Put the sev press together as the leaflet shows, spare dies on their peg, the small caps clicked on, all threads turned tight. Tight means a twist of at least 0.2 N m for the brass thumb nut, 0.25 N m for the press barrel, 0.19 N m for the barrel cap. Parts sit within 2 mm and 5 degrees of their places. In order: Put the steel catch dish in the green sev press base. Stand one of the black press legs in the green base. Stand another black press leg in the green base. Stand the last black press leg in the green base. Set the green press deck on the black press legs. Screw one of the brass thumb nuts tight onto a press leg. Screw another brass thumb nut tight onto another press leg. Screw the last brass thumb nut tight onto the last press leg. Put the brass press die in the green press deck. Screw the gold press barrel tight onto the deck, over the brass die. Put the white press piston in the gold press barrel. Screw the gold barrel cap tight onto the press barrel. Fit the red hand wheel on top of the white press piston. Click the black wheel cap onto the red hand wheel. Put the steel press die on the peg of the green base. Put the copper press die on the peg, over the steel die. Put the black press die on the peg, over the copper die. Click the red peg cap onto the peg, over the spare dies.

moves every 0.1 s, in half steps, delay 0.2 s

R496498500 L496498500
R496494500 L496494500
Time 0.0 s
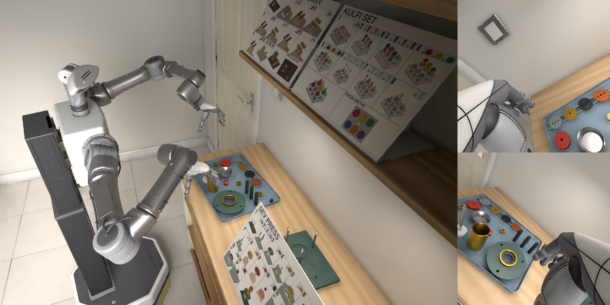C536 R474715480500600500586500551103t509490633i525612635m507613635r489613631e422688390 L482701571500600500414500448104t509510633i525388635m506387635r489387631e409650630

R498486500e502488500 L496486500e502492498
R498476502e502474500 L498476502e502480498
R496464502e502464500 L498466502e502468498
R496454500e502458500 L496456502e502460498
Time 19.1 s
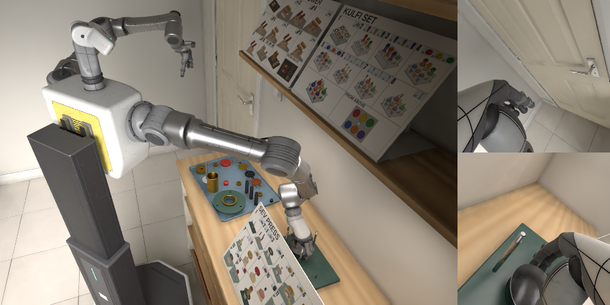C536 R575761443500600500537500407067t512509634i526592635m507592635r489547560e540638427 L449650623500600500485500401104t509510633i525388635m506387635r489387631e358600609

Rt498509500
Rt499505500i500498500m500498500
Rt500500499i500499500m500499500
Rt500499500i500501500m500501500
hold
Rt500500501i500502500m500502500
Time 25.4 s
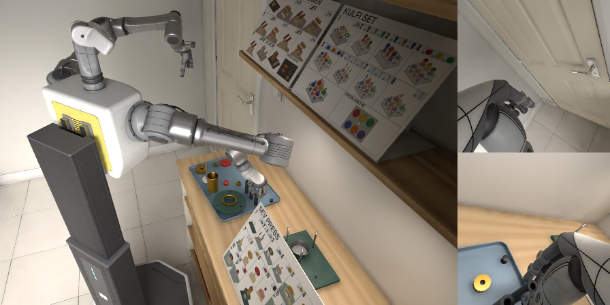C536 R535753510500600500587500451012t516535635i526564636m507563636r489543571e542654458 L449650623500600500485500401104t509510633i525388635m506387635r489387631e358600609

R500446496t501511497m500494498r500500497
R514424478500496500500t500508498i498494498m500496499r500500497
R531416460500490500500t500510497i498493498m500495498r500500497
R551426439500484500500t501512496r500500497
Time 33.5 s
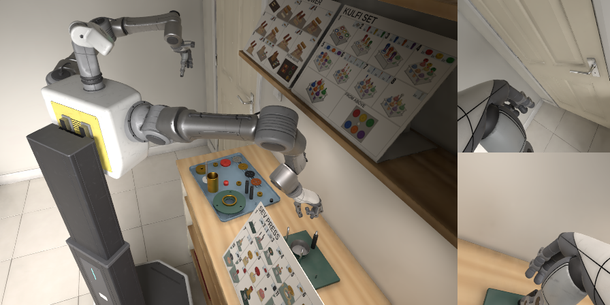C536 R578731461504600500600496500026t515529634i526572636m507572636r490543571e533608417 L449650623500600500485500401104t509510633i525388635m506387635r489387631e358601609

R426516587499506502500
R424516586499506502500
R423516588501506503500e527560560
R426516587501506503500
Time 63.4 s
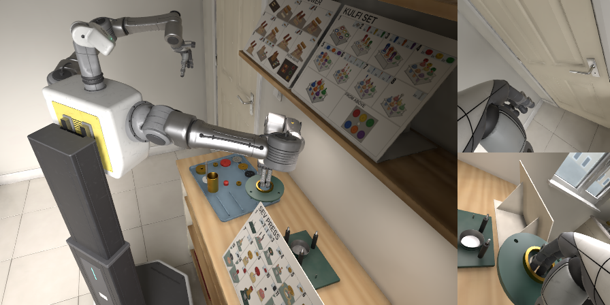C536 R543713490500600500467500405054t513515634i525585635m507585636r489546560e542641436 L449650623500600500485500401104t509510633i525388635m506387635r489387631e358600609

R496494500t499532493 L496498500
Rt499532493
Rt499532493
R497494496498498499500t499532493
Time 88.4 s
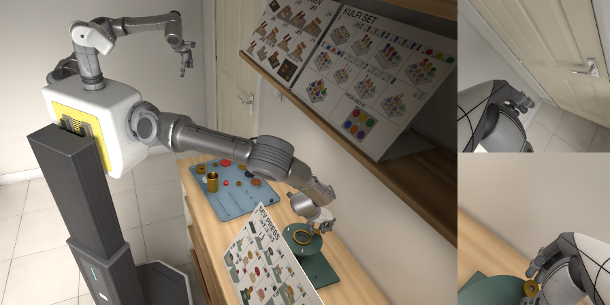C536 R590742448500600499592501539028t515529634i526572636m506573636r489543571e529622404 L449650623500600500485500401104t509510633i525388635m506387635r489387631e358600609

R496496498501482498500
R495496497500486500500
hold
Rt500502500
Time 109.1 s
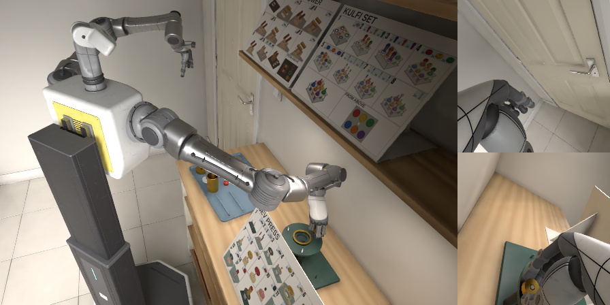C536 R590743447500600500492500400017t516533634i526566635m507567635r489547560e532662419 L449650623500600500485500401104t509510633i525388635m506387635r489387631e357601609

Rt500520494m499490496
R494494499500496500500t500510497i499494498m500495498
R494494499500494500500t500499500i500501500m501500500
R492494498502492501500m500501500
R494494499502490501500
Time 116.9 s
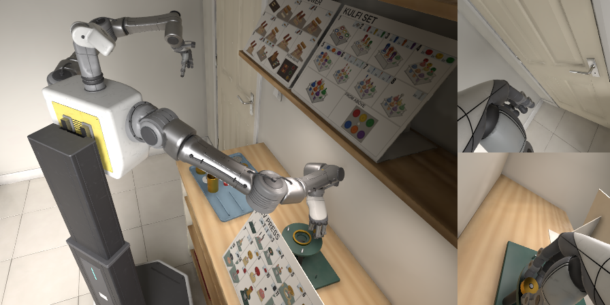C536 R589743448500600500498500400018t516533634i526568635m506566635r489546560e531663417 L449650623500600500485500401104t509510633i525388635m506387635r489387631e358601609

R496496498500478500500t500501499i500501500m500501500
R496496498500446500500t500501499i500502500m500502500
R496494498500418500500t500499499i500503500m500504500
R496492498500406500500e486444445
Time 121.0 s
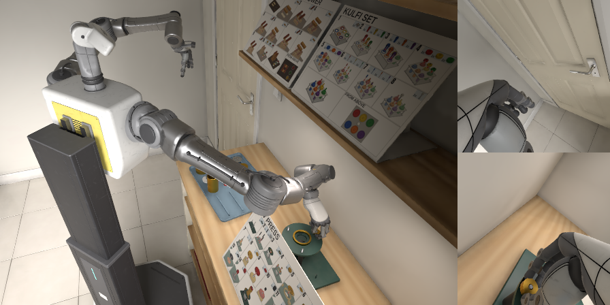C536 R590743447500600501528501404017t516533634i526567635m506566634r489545562e529659411 L449650623500600500485500401104t509510633i525388635m506387635r489387631e358601609

R497496496t501521493
Rt501521493m501494498
Rt501518494i498492497m501495498
Rt500508498i499497499m500498499
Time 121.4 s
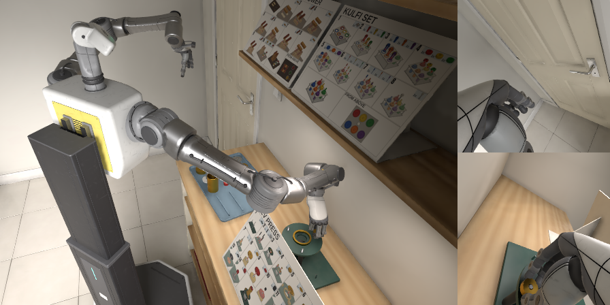C536 R590743447500600500499500400017t516533634i526567635m506566634r489546560e531663417 L449650623500600500485500401104t509510633i525388635m506387635r489387631e358600609

R497496496500496500500t500499500i500501500m499500500
R497496496500494500500
R497496496500490500500m500501500
R497496496500462500500t500501500i500501500
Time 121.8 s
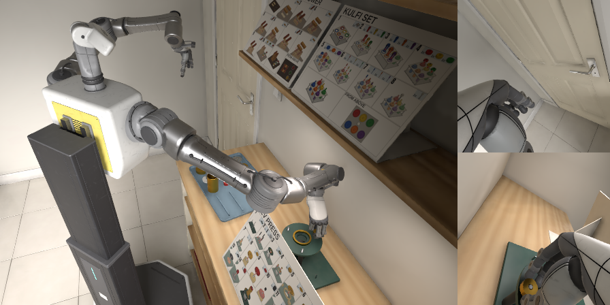C536 R589742447500600500500500400020t515531634i526568635m506566634r489546560e531663417 L449650623500600500485500401104t509510633i525388635m506387635r489387631e358601609

R498494499501430498500t500499500i500502500m500503500
R496492498501410498500i500503500m500503500
R495492497500404500500t500499499
R496494498500404500500
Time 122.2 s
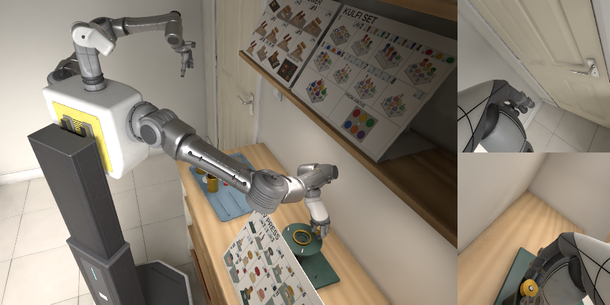C536 R590742447500600500533500406024t515529635i526570635m506569635r489546560e530658412 L450650623500600500485500401104t509510633i525388635m506387635r489387631e358601609

R497496501502404501500e486434458
R497498501502404501500r500499502
R496500500502404501500t500501500i500501500m500501500r500498504
R496500500503404499500m501502500r500499506
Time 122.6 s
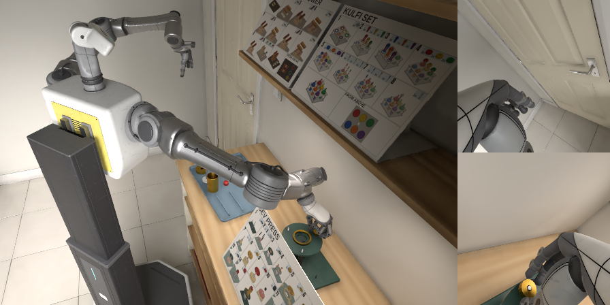C536 R590742447500600499585500448026t515528634i526571635m506570635r489546560e527643402 L449650623500600500485500401104t509510633i525388635m506387635r489387631e358601609

R496498498503406499500r500499506
R496496498503434499500r500499506
R498496499503470499500
R498496499t500499501m500500501
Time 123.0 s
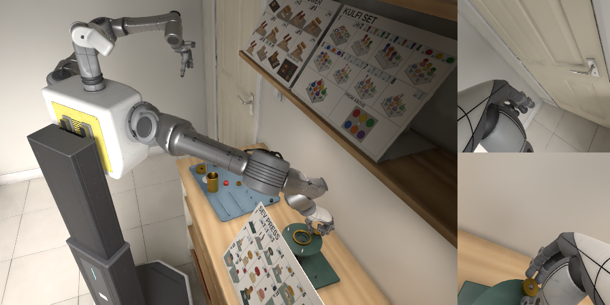C536 R590742447500600499599500510026t515529634i526572635m507572635r489544567e526629399 L449650623500600500485500401104t509510633i525388635m506387635r489387631e358601609

Rr500500501
R496496498r500500502
Rt501503500i500496500m500496500
R496498500500504500500t501506500m500494500
Ri500496500
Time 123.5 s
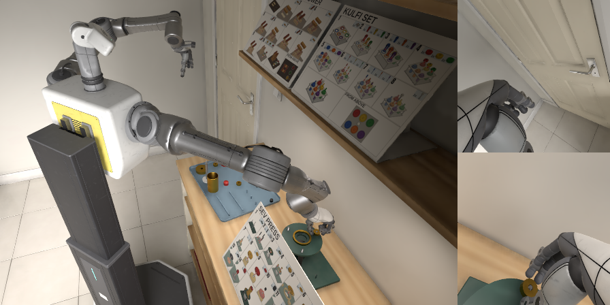C536 R590742447500600500599500517027t515529634i526572635m507572636r489544570e526627399 L449650623500600500485500401104t509510633i525388635m506387635r489387631e358601609

R496498500500504500500t500500499i500495500m500494500
R496496498500506500500t500502499i499500500m500498499
R496498498500508500500t501510498i499497499m500495498r500500499
R496498500500534500500t502519495i499494498m500492496r500500497
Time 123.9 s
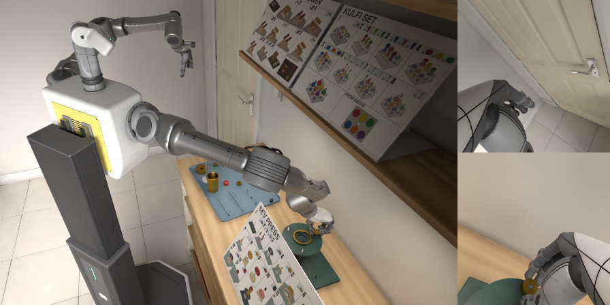C536 R590742447500600500599500515021t515531635i526568636m507568636r489544572e526627399 L449650623500600500485500401104t509510633i525388635m506387635r489387631e358601609

R496496500500568500500t503524492i499490497m499489495
R496496498500590500500t502523492r500500497
R498496499498596499500t502522493r500500497e505586516
R500496500498596499500t502522493i498490497r500500497
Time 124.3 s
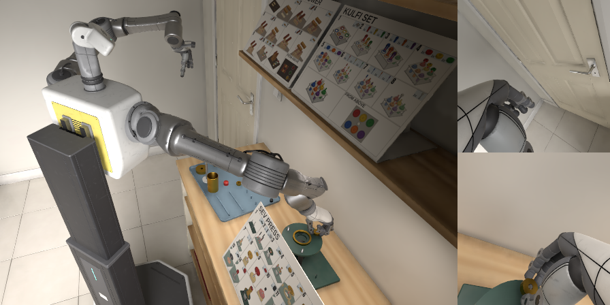C536 R590742447499600500599501490018t516533634i526568635m507567636r489544569e526632398 L449650623500600500485500401104t509510633i525388635m506387635r489387631e358601609

R500496500498596499500t502523493r500500497
R498496499498596499500t502523493m500492497r500501497
R498496499498596499500t502523492r500501497e517578561
R499496497498596499500t502523492r500501497
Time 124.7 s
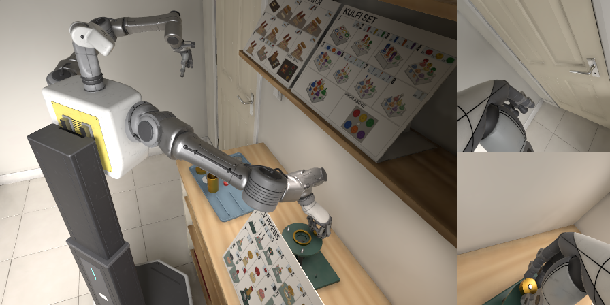C536 R589742447500600501571501430017t516532634i526567635m506565635r489544565e527647403 L449650623500600500485500401104t509510633i525388635m506387635r489387631e358601609

R499496497500594500500t502523492r500501497
R497496496497566501500t502523492
R496496498497530501500t502523492r500501499
R497496496t502523492r500501499
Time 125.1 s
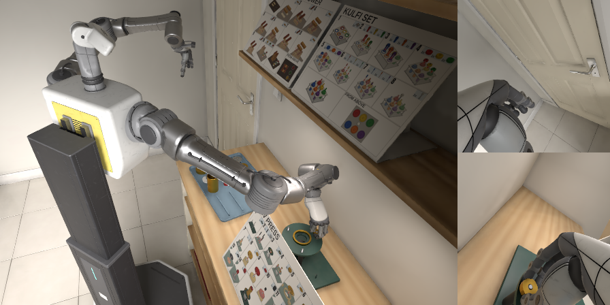C536 R589742447500600501512501401017t516532634i526567635m506565635r489545562e530660414 L449650623500600500485500401104t509510633i525388635m506387635r489387631e358601609

Rt502523492
Rt501519494i498492497m500493497
Rt500508498i499497499m500497499
R497496496501496498500t500499500i500501500m500501500r500500501
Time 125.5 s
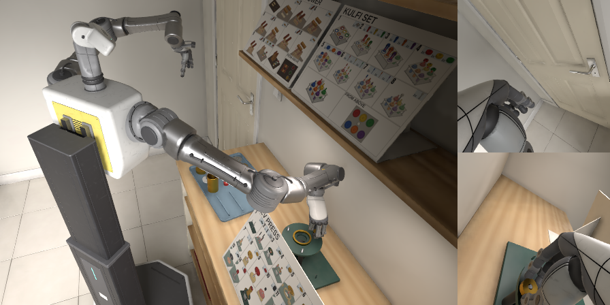C536 R589742447499600500499500400017t516533634i526567635m506565635r489546560e531662417 L449650623500600500485500401104t509510633i525388635m506387635r489387631e358600609

R497496496501494498500
R499496497500490500500i500501500m500501500
R499496497500464500500t500501500i500501500m500501500
R499496497500430500500t500499500i500503500m500503500e490468459
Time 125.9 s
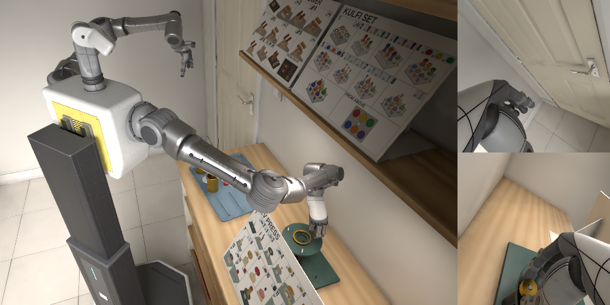C536 R589742447500600500501500400021t515530635i526568635m506567635r489546561e531662416 L449650623500600500485500401104t509510633i525388635m506387635r489387631e358601609

R496494498500408500500t500497499i500504500m500504500
R495492497500404500500i500503500
R495492497501404498500t500499499r500499500e484432449
R496496498503404499500t500501500m500502500r500498504e483434455
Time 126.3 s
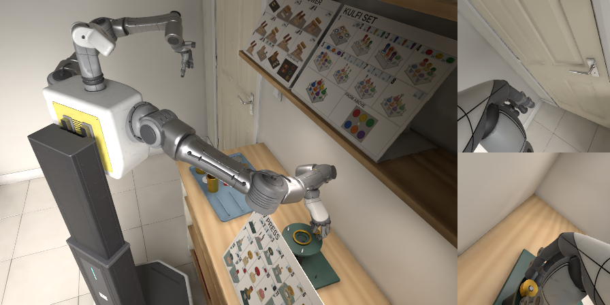C536 R590742447500600500541500409026t515528635i526571635m506569635r489546561e529655409 L450650623500600500485500401104t509510633i525388635m506387635r489387631e358601609

R497498501502404501500m501501500r500499506
R497500501502404501500m501501500r500499506
R497500501503404499500r500499506
R496498498503406499500
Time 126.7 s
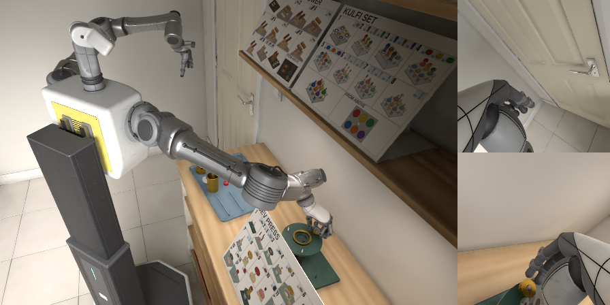C536 R590742447500600499589500455028t515528634i526572635m506572635r489545564e526641400 L449650623500600500485500401104t509510633i525388635m506387635r489387631e358601609

R496496498503434499500r500499503
hold
R496498498503494499500
hold
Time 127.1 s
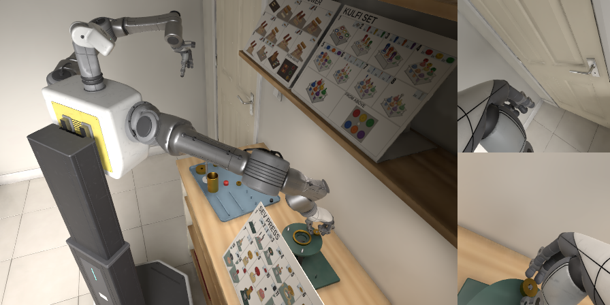C536 R590742447500600499599500514027t515529634i526572635m507572636r489544570e526628398 L449650623500600500485500401104t509510633i525388635m506387635r489387631e358601609

hold
R496496498500502500500i500499500m500499500
R496498498500504500500t501503500i500496500m500495500
R496498500500504500500t501504500i500495500
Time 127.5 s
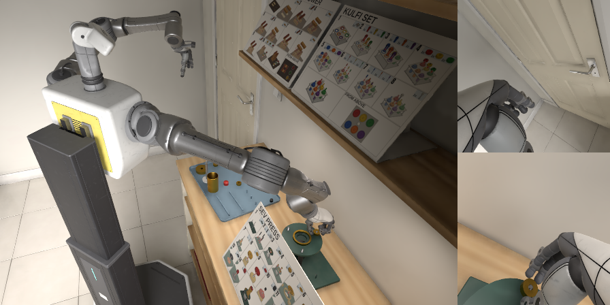C536 R590742447500600500599500517027t515529634i526572635m507572636r489543571e526628398 L449650623500600500485500401104t509510633i525388635m506387635r489387631e358601609

R496498500500506500500i500495500m500494500
Rt500499500i500495500m500494500
R496496498500510500500t500504499i499498499m500497499
R496496498500540500500t501513497i499495498m500495497r500501498
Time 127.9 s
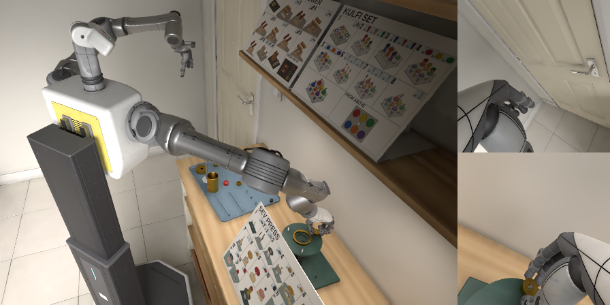C536 R590743447500600500599500514021t515531634i526569636m507568636r489543571e526628398 L449650623500600500485500401104t509510633i525388635m506387635r489387631e358601609

R496498500500574500500t502521494i498492497m500492495r500500497
R496496500498592499500t502521493i498491497m499491495r500500497
R497496501498596499500t502521493i498489497m499490496r500500497
R499496502498598499500t502520493r500500497e512588536
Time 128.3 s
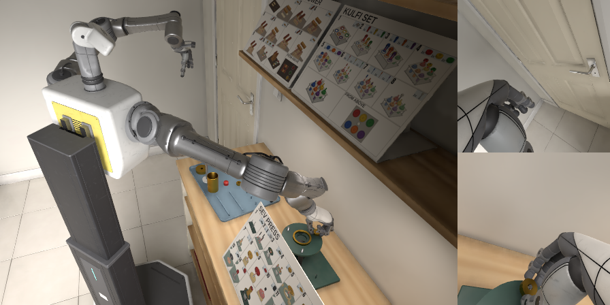C536 R590743447499600501599501487019t516532634i526567635m507567635r489544569e525634397 L449650623500600500485500401104t509510633i525388635m506387635r489387631e358601609

R500496500498596499500t502520494r500500497
R498496499498596499500t502521494r500501497
R498496499498596499500t502522493m500492497r500501497
R498496499498596499500t502522493r500501497e516568568
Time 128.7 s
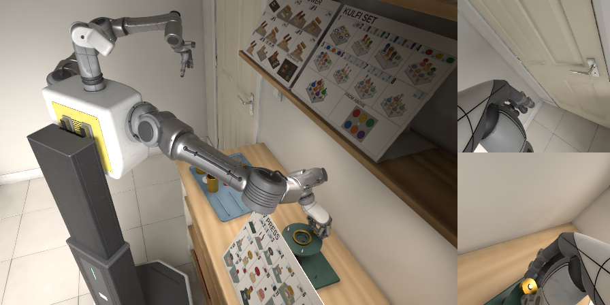C536 R589743447500600501569501427017t516532634i526567635m506565635r489544565e527649403 L449650623500600500485500401104t509510633i525388635m506387635r489387631e358601609

R498496499499590502500t502522493
R498496499499558502500t502522493r500501498
Rt502522493
R499496497498504499500t501522493r500502499
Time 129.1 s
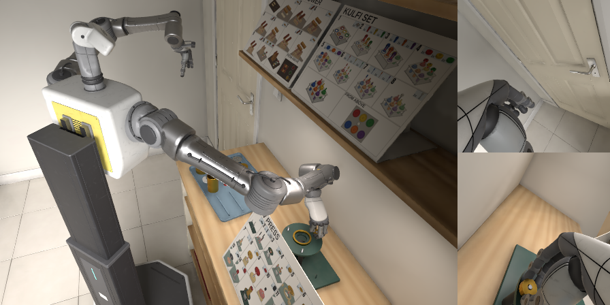C536 R589743447500600501509501400017t515532634i526566635m506565635r489545562e530662414 L449650623500600500485500401104t509510633i525388635m506387635r489387631e358600609

Rt501522493
Rt501522493
Rt501516495i499493497m500494497
R499496497501498498500t500506499i500498499m500498499
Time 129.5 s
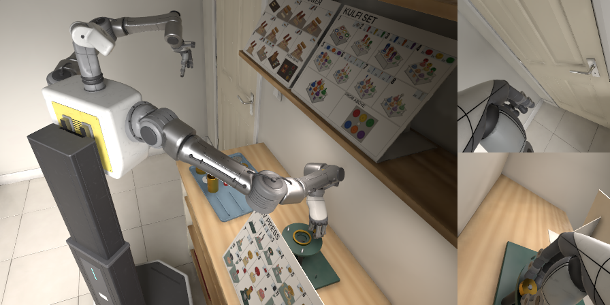C536 R589743447499600500499500400017t516532634i526567635m506565635r489547560e530663417 L449650623500600500485500401104t509510633i525388635m506387635r489387631e358600609

R499496497501496498500t500499500i500501500m500501500
R499496497498494499500
R499496497498486499500i500501500m500501500
R498496499500456500500t500500499i500501500m500501500
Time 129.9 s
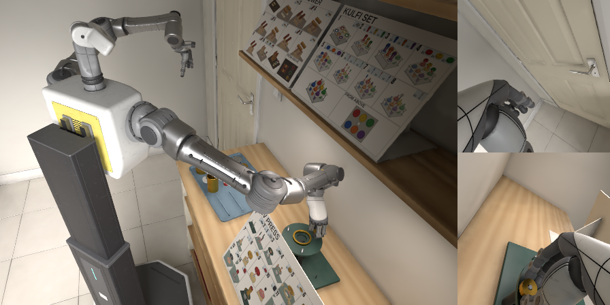C536 R589742447500600500500500400021t515530634i526568635m506566636r489547560e530663416 L449650623500600500485500401104t509510633i525388635m506387635r489387631e358600609

R496494498500424500500t500498500i500503500m500503500
R496492498500408500500t499497500i500504500m500504500
R495492497502404501500i500503500m500503500
R496494498502404501500t500499500i500502500m500503500r500498504
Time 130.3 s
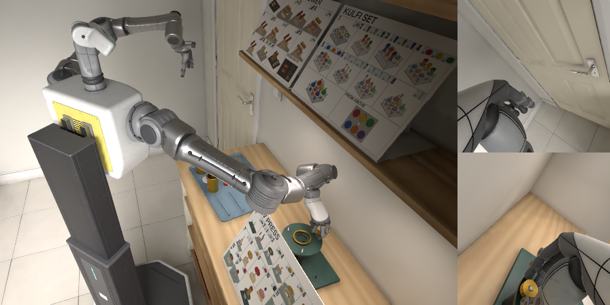C536 R590742447500600499537499407024t515528634i526570635m506569635r489547560e530658411 L450650623500600500485500401104t509510633i525388635m506387635r489387631e358600609

R498496499503404499500t500501500r500497507e486430458
R497498501503404499500t500502500r500497507
R496498500502404501500r500499506
R498498499502404501500r500500504
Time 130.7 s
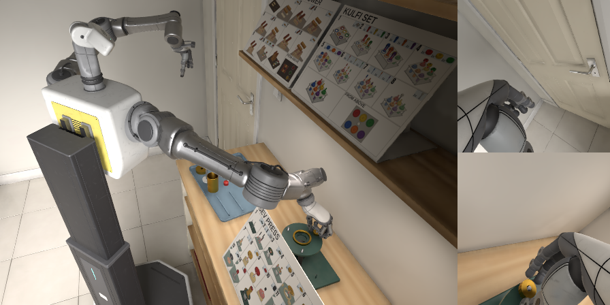C536 R590742447500600499587500451029t515527634i526572635m506572636r489544565e527643401 L449650623500600500485500401104t509510633i525388635m506387635r489387631e358601609

R498498499503410499500r500500503
R498496499504442497500
hold
hold
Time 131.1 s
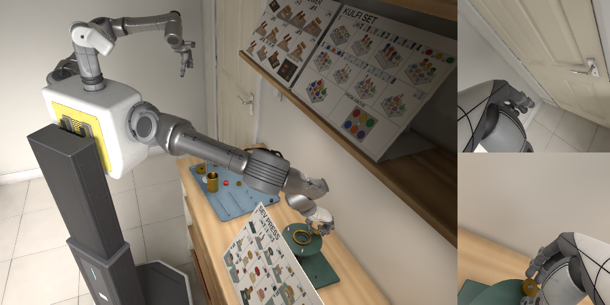C536 R590742447500600499599500513027t515529634i526573635m506572636r489544571e526629399 L449650623500600500485500401104t509510633i525388635m506387635r489387631e358601609

R496496498500500500500
hold
hold
R496498498500502500500t500501500i500498500m500498500
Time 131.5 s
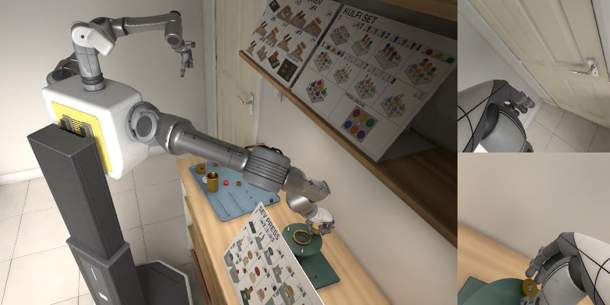C536 R590742447500600500599500517027t515529634i526573635m506572636r489544571e526627399 L449650623500600500485500401104t509510633i525388635m506387635r489387631e358601609

R496498498500504500500t501505500i500495500m500495500
R496498500500506500500m500495500
Rt501504500i500495500m500495500
R497496501500504500500t500499500i499500500m500495500
R498496499501510498500t500504499i499497499m500498499
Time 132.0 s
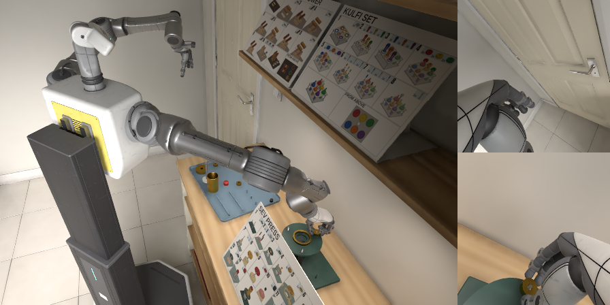C536 R590742447500600499599500515021t515532634i526569636m506568636r489544571e526627399 L449650623500600500485500401104t509510633i525388635m506387635r489387631e358601609

R496498498501542498500t501513496i499494498m500495497r500500498
R496498500500574500500t502522493i499490497m500493496r500500497
R496498500500592500500t502521494m500493497r500500497
R497496501500596500500t502522493i498490497m500492497r500500497
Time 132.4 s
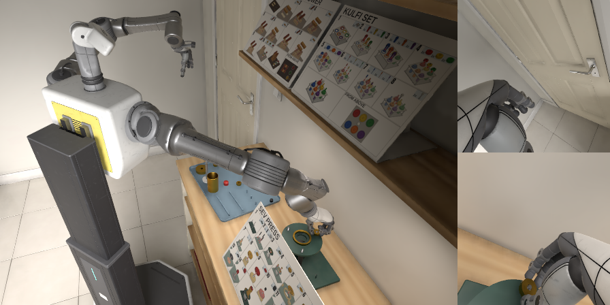C536 R590742447500600500600500502019t515532634i525568635m506566635r489544571e526630398 L449650623500600500485500401104t509510633i525388635m506387635r489387631e358601609

R499496502498596499500t502521493r500500497
R499496502498596499500t502521493r500500497e513586543
R500496500498596499500t502521493r500501497
R500496500500596500500t502522493r500501497
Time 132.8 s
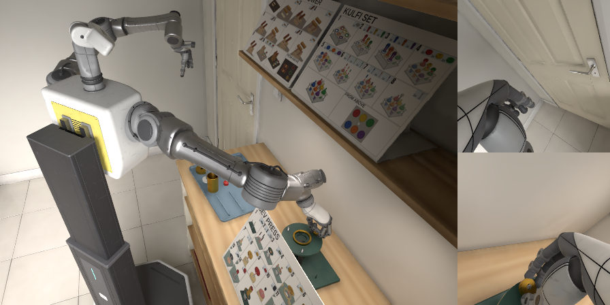C536 R589743447500600501580500440017t516533634i525567635m507565635r489544567e527644401 L449650623500600500485500401104t509510633i525388635m506387635r489387631e358601609

R500496500499596502500t502522493r500501497
R500496500497590501500t502522493r500501497
R500496500498558499500t502522493
R499496497498524499500t502522493r500501499
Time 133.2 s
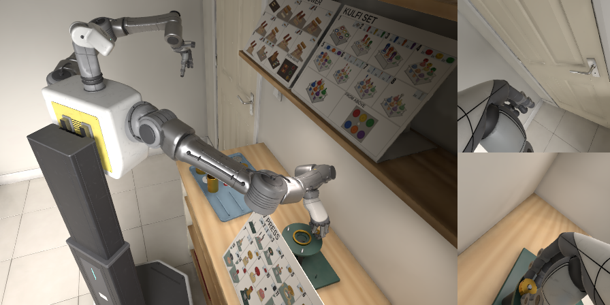C536 R589742447500600501525501403017t516533634i525567635m507565635r489545563e530658412 L449650623500600500485500401104t509510633i525388635m506387635r489387631e358601609

Rt502522493r500501499
Rt502522493
R496498498500500500500t502522493
Rt502522493
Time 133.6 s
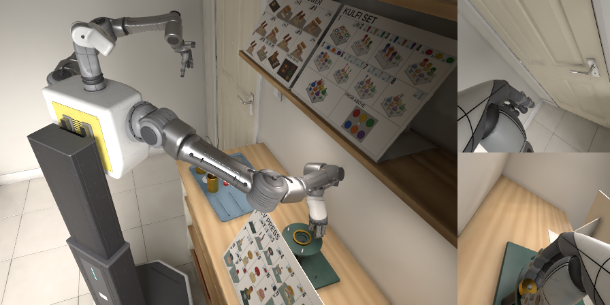C536 R589742447500600500499500400017t516533634i525567635m507565635r489546561e531662417 L449650623500600500485500401104t509510633i525388635m506387635r489387631e358601609

Rt502522493
Rt502521493
R496496498t502521493
Rt502521493
Rt502521493
Rt502521493
Rt502521493m499493497
Rt501510498i500495499m500497499
R500496496501498498500t500499500i500501500m501500500
R502496496501494498500m500501500
R500496496500492500500m500501500
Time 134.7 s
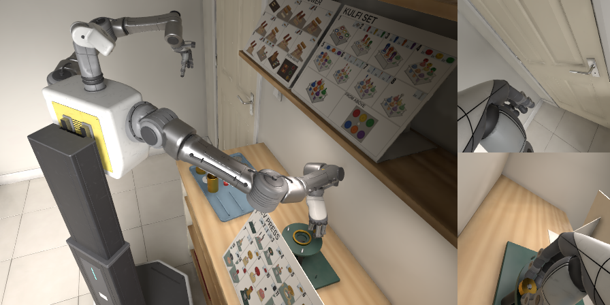C536 R589743447499600500499500400017t516533634i526568635m507565635r489546560e531662417 L449650623500600500485500401104t509510633i525388635m506387635r489387631e358601609

R499496497500470500500t500501500i500501500m500501500
R498496499500436500500t500500499i500502500m500502500
R498494499500412500500t500498499i500504500m500504500
R496492498500404500500i500503500e485442444
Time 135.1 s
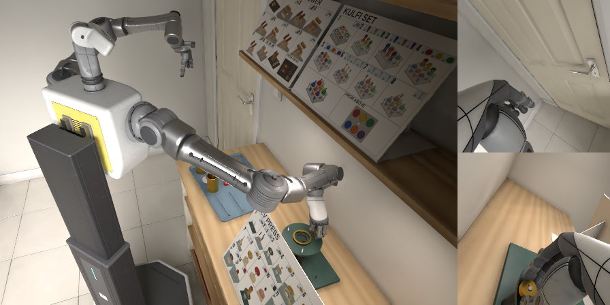C536 R590742447500600500509500400022t515530635i525569635m507566635r489546560e531660415 L449650623500600500485500401104t509510633i525388635m506387635r489387631e358601609

R495492497501404498500t500498500
R494496499503404499500
R496498500502404501500t500501500m500502500r500499503
R497500501502404501500r500498506
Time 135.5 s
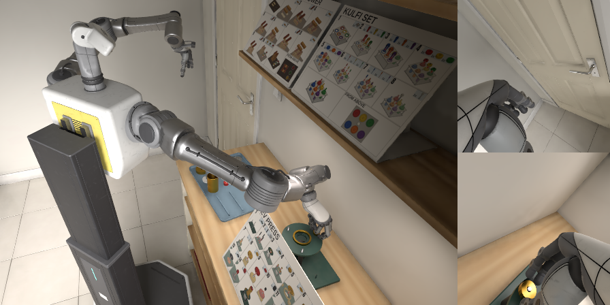C536 R590742447500600499567499426027t515527634i525572635m507570635r489546560e528648404 L449650623500600500485500401104t509510633i525388635m506387635r489387631e358601609

R497500501502404501500m500502500r500498508
R496498500503406499500r500498507
R496496498503428499500r500499505
R496496498503464499500
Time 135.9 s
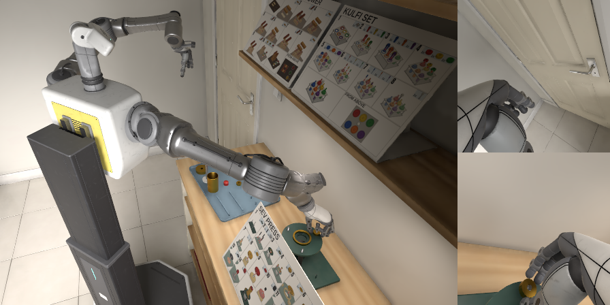C536 R590742447499600499599500484028t515528634i525572635m507572635r489544566e526633399 L449650623500600500485500401104t509510633i525388635m506387635r489387631e358601609

hold
hold
Rt500499501r500500501
R496498498500502500500t500502501i500496500m500496500
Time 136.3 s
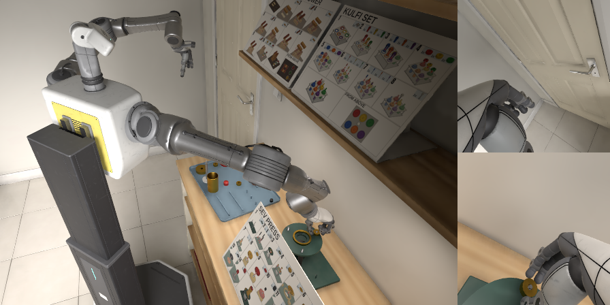C536 R590742447500600499599500517027t515529634i525572635m507573635r489543571e527626400 L449650623500600500485500401104t509510633i525388635m506387635r489387631e358601609

R496498498500504500500t501504500i500495500m500495500
R496498498500506500500t501505500i500495500m500495500
Rt501505500i500500499m500495500
R496496500500504500500t500499500i500501500m500495500
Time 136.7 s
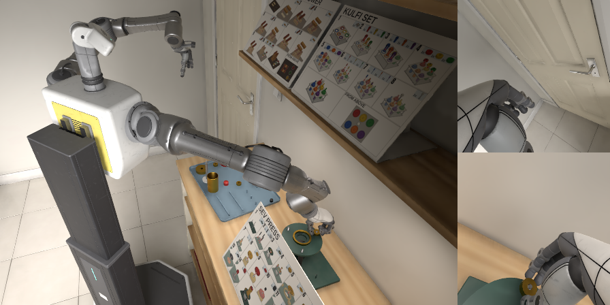C536 R590743447500600500599500515021t515531634i526569636m507569635r489543571e527627400 L449650623500600500485500401104t509510633i525388635m506387635r489387631e358601609

R496496500500512500500t500502500i500499500m500499500e497518494
R496498500501544498500t501514496i499491498m499494497r500500498
R496498498501580498500t503527491i498486496m499489494r500500497
R497496501500600500500t504536484i497482493m499484491r500500497
